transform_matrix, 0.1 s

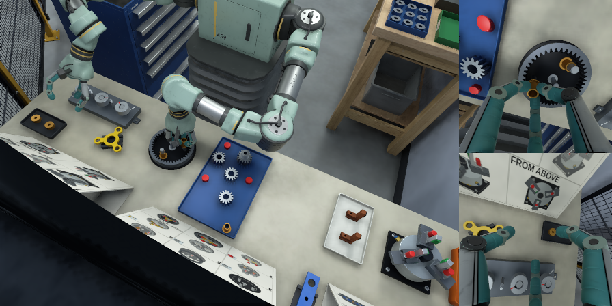R 523 -369 161, 56 -18 -81, -27 -96 3, 77, tips 0 -46 146, 40 23 146, -40 23 147. L 436 -13 72, 0 0 -100, 80 -61 0, 13, tips 0 11 146, 15 -9 146, -14 -9 146. Base. Camera 886 322 896, -50 -18 -85, -44 89 7
right matrix: 0.785 -0.269 0.558 0.523 -0.202 -0.963 -0.179 -0.369 0.585 0.028 -0.810 0.161; gripper: 0.077; thumb: 0.000 -0.046 0.146; index: 0.040 0.023 0.146; middle: -0.040 0.023 0.147
left matrix: 0.606 0.796 0.000 0.436 0.796 -0.606 -0.004 -0.013 -0.003 0.002 -1.000 0.072; gripper: 0.013; thumb: 0.000 0.011 0.146; index: 0.015 -0.009 0.146; middle: -0.014 -0.009 0.146
base: 0.000 0.000 0.000

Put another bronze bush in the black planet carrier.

right matrix: 0.785 -0.269 0.558 0.523 -0.203 -0.963 -0.178 -0.369 0.586 0.027 -0.810 0.161; thumb: 0.000 -0.047 0.146; middle: -0.040 0.024 0.147
left matrix: 0.606 0.796 -0.001 0.436 0.796 -0.606 -0.005 -0.013 -0.004 0.002 -1.000 0.065; gripper: 0.000; thumb: 0.000 0.002 0.142; index: 0.001 -0.002 0.139; middle: -0.001 -0.004 0.140
base: 0.000 0.000 -0.001
